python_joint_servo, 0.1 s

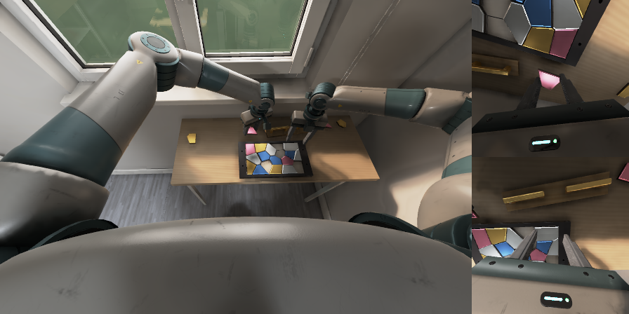R joints 76 53 -100 109 -105 73 69, 538 -305 68, -1 1 -100, -18 -98 0, 69. L joints 87 -3 -118 81 -101 67 -64, 608 -88 62, 19 9 -98, -44 90 0, 50. Torso joints 794. Base. Camera 121 -4 700, 47 -1 -88, -2 -100 0
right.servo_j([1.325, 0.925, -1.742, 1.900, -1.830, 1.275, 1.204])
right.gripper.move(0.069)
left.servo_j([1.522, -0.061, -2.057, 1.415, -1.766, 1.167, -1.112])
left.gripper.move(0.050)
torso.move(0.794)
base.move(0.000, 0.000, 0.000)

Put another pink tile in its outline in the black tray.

right.servo_j([1.310, 0.959, -1.691, 1.782, -1.749, 1.282, 1.493])
left.servo_j([1.551, -0.081, -2.082, 1.644, -1.865, 1.131, -1.194])
left.gripper.move(0.040)
